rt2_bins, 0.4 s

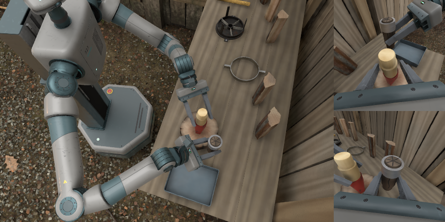R 686 -355 217, 72 42 -55, 50 -86 0, 49. L 631 -239 200, 38 -66 -64, -86 -50 0, 72. Base. Camera 581 -627 1186, -10 39 -92, 99 12 -6

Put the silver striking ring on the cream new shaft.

0 128 128 128 128 128 128 177 128 128 153 128 128 128 112 128 128 128
